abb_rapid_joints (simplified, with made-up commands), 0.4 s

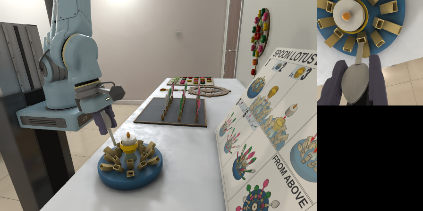R joints 23 34 -26 117 42 34 92, 436 -310 115, 25 -4 -97, -15 -99 0, 31. Torso joints 519. Camera 663 -674 315, -21 92 -33, 98 21 -4
MoveAbsJ [23.3,33.8,-25.5,117.0,42.1,33.6,92.2], v10, fine, tool0;
g_MoveTo 30.8;
Set_torso [519.1];

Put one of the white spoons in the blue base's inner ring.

MoveAbsJ [24.1,35.2,-24.0,117.1,44.5,31.9,90.9], v40, fine, tool0;
g_MoveTo 30.7;
